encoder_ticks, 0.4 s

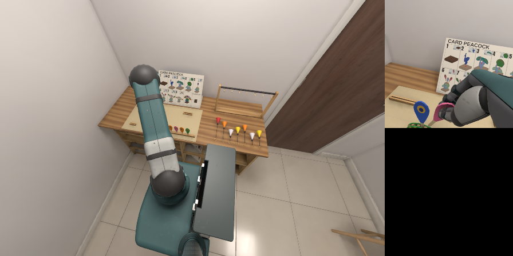R joints 62 50 97 -15 48, 410 -575 1004, 55 -7 -83, -14 -99 -2, 0, tips 15 40 124, 22 51 125, 4 55 125. Torso joints 776. Base. Head -78 54. Camera -45 102 1717, 12 -57 -81, -98 -21 0
2749,2617,3153,1883,2598,0,15,40,124,22,51,125,4,55,125,776,0,0,2048,1163,2667

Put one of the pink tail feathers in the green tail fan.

2752,2631,3138,1900,2620,0,18,54,119,20,40,121,4,52,124,776,0,0,2048,1163,2667
